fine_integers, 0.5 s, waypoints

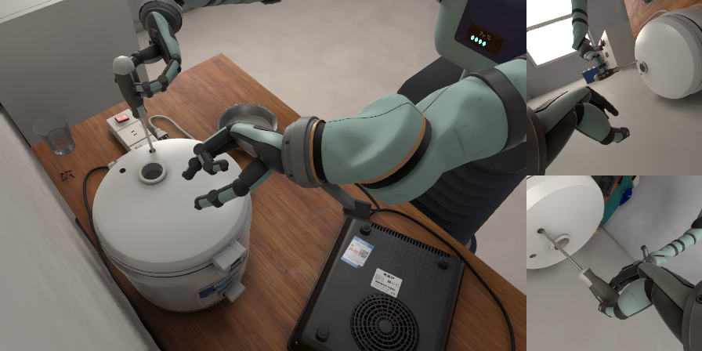R 685 -275 394, 97 22 -8, -23 97 -5, 23, tips 14 20 105, 20 57 106, 6 56 105. L 725 -47 426, 85 -25 -47, 28 96 0, 15, tips 13 -20 104, 13 -59 105, 5 -37 62. Camera 834 185 778, -39 -45 -80, -76 65 1
68456,-27532,39377,-2306,16384,1301,2319,1406,2049,10454,1956,5666,10553,598,5589,10505,72491,-4711,42559,2942,20436,-1765,1536,1285,-1991,10438,1258,-5895,10504,505,-3679,6249

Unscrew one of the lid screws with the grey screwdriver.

67984,-27355,39575,471,16363,-1351,847,1687,3963,9911,1853,4673,10240,521,4853,10263,72343,-4668,42684,2938,20422,-1768,1511,1296,-1987,10440,1242,-5918,10505,499,-3675,6276
